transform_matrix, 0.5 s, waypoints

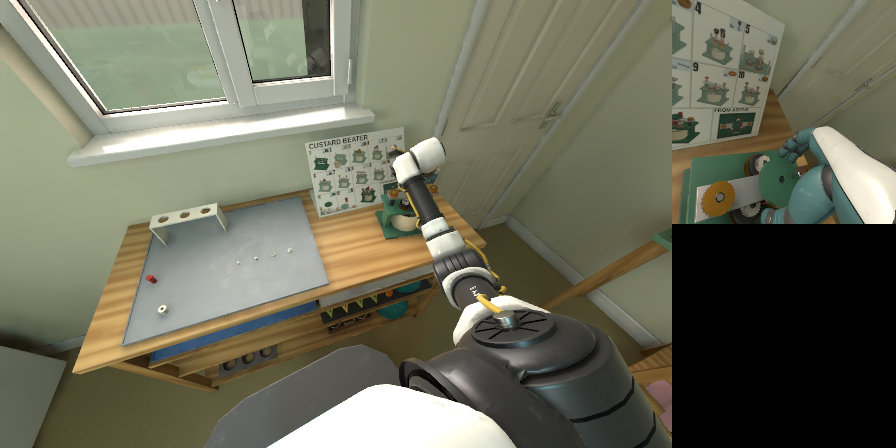R 512 -557 1030, 1 0 -100, 57 -82 1, 65, tips 15 6 124, 24 86 125, 6 86 125, -10 41 59, -22 40 53. Base. Head -25 48. Camera 64 -39 1542, 60 -28 -75, -42 -91 0
matrix: 0.823 0.568 0.014 0.512 0.568 -0.823 0.000 -0.557 0.012 0.008 -1.000 1.030; gripper: 0.065; thumb: 0.015 0.006 0.124; index: 0.024 0.086 0.125; middle: 0.006 0.086 0.125; ring: -0.010 0.041 0.059; little: -0.022 0.040 0.053
base: 0.000 0.000 0.000
head: -0.438 0.836

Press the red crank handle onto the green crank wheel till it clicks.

matrix: 0.781 0.624 0.013 0.514 0.624 -0.781 -0.002 -0.552 0.009 0.009 -1.000 1.057; gripper: 0.064; thumb: 0.015 0.007 0.124; index: 0.023 0.086 0.125; ring: -0.010 0.040 0.065; little: -0.021 0.039 0.059
